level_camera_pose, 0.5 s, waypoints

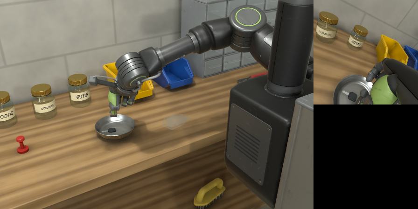R -140 501 863, -24 97 -3, -12 0 99, 11, tips 19 32 98, 21 69 98, 6 50 70, -12 46 63, -26 44 57. Camera 575, -1 49 87, 100 2 0
R465625466476597497488500599011t500500500i500500500m500500500r500500500l500500500

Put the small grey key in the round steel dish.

R477612461477597496488501599011i500499500
